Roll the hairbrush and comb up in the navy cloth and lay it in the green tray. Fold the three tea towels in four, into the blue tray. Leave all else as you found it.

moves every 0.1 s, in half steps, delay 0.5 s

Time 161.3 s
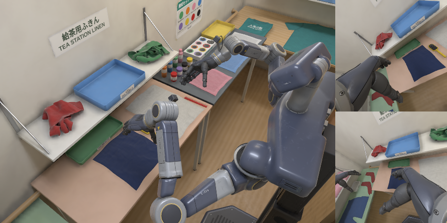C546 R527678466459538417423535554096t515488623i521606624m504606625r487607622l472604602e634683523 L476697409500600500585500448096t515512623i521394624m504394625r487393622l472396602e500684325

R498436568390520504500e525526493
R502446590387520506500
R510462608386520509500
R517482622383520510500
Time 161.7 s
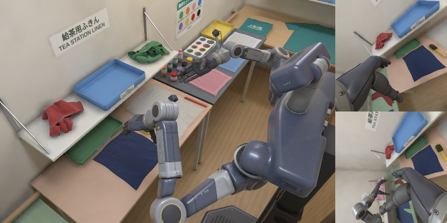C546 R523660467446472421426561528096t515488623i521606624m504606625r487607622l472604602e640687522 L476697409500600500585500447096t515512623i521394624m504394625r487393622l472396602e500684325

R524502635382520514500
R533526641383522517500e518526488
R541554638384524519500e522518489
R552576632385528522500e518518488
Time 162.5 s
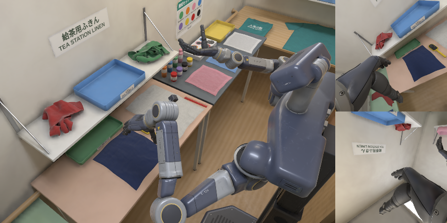C546 R530653523454433558413522456096t515488623i521606624m504606625r487607622l472604602e650699517 L476698409500600500585500447096t515512623i521394624m504394625r487393622l472396602e500684326

R583634562402548539500e508512492
R579622545412552541500e502508496
R571606532423552544500e503504497
R566590523434554544500e500502500
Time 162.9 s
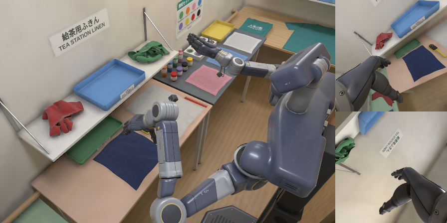C546 R548685551488505599406468490096t515488623i521606624m504606625r487607622l472604602e655704513 L476697409500600500585500447096t515512623i521394624m504394625r487393622l472396602e500684325

R561580514442554541500e496502500
R556572506448556537500e497500503
R554564501455556536500e497502501
R552556495461554532500e497500501
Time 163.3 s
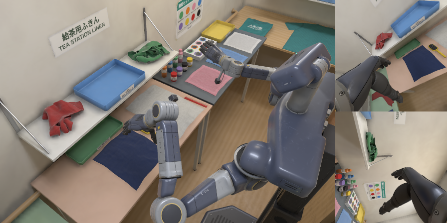C546 R566713560510565576428452550096t515488623i521606624m504606625r487607622l472604602e658707511 L476698409500600500585500447096t515512623i521394624m504394625r487393622l472396602e500684326

R550550490465554527500e497500501
R547544487471552523500e497500501
R541538484475550520500e497500503
R539532484479546515500e497500503
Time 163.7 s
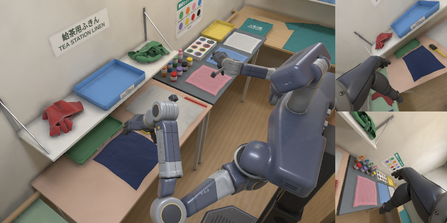C546 R578731560512591541471464589096t515488623i521606624m504606625r487607622l472604602e658707511 L476698409500600500585500447096t515512623i521394624m504394625r487393622l472396602e500684326

R535526484482542512500e497500501
R530524484485538509500e497500501
R526520485488532508500e497500501
R523514486491528507500e499500502
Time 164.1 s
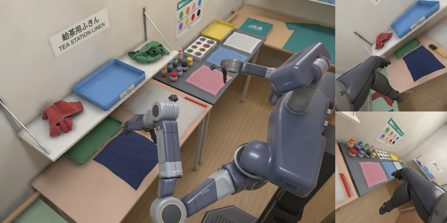C546 R588741556506598516513483598096t515488623i521606624m504606625r487607622l472604602e658708510 L476698409500600500585500448096t515512623i521394624m504394625r487393622l472396602e500684326

R521510487492524503500e497500503
R515506489493518501500e497500503
R510504491495512502500e497500501
R507502494497508501500e497500501
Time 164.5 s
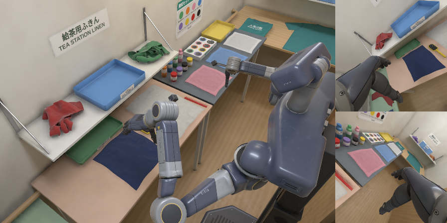C546 R593746553502600505538494592096t515488623i521606624m504606625r487607622l472604602e658708510 L476698409500600500585500447096t515512623i521394624m504394625r487393622l472396602e500684325

hold
R503500499
hold
hold
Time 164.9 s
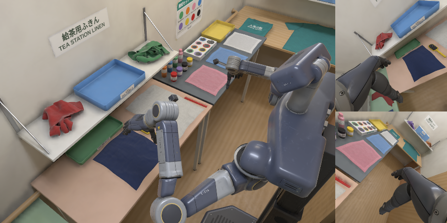C546 R596748550500600500551500586096t515488623i521606624m504606625r487607622l472604602e658708510 L476697409500600500585500447096t515512623i521394624m504394625r487393622l472396602e500684326

hold
hold
R502498496
R502496494
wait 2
L508512486500502500500t500499500i500501500m500502500r500502500l500501501
L513526473t500490501i500510501m500510500r500510500l500507504
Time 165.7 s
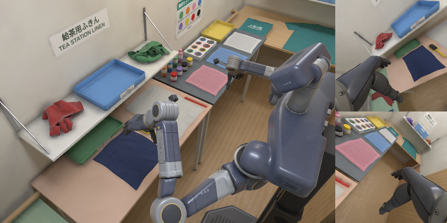C546 R597748550500600500553500585096t515488623i521606624m504606625r487607622l472604602e658708510 L476698409500600500585500447096t515512623i521394624m504394625r487393622l472396602e500684326

L519538458500504500500t500488501i500513501m500512500r500512500l500508504
L526548448500508500500t500485501i500513501m500512500r500512500l501508504
L527554444500508500500t500487500i500512500m500512500r500512500l501508503
L526554442500506500500t500488500i500511500m500512500r500512500l500508503e555556445
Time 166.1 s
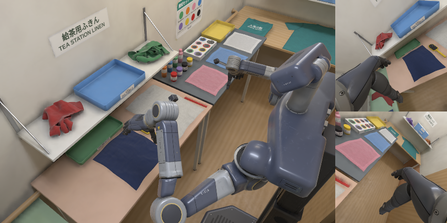C546 R597748550500600500553500585096t515488623i521606624m504606625r487607622l472604602e658708510 L476698408500600500585500447096t515512623i521394624m504394625r487393622l472396602e501685324

L527554444500506500500t500488500i500510500m500512500r500512500l500509502e563554448
L527554446500508500500t500499500i500502500m500504500r500506500l500509501e568558455
L527554446500508500500t500491499i500504499m500501499r500505500l500508500e575560460
L527554444500506500500t500499500i500504500m500503500r500503500l500501500e584560465
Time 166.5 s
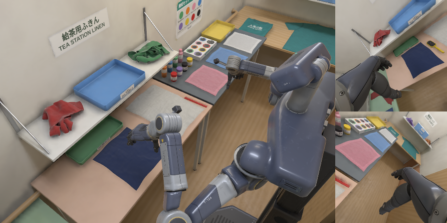C546 R597748550500600500553500585096t515488623i521606624m504606625r487607622l472604602e658708510 L480707399500600500583500444073t515497625i521410626m504408625r488407622l472405607e509696314

L527554444500506500500t500497500i500505500m500505500r500504500l500503500e589556472
L528552447500508500500t500499500l500504500
L526548452500506500500t500492499i500504499m500501499
L521540459500504500500t501480496i500510498m500504499
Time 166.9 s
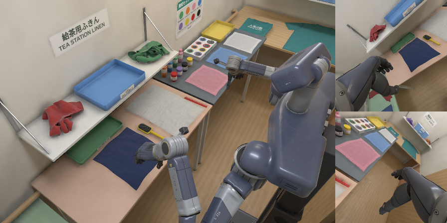C546 R597748550500600500553500585096t515488623i521606624m504606625r487607622l472604602e658708510 L486721386500600500579500439052t515486624i521420625m504419625r488420622l473418610e524709303

L516530467498504499500t500497500i500502500m500501500
L509520478499504497500t500507501i500496501e536526508
L505512489i500494501e515520511
L502504494500500500500
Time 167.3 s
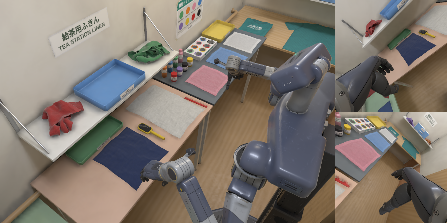C546 R597747550500600500552500585096t515488623i521606624m504606625r487607622l472604602e658708510 L491731375499600501576501436043t515483624i521425625m504423625r488424622l472422610e545722299

hold
hold
L503498499
hold
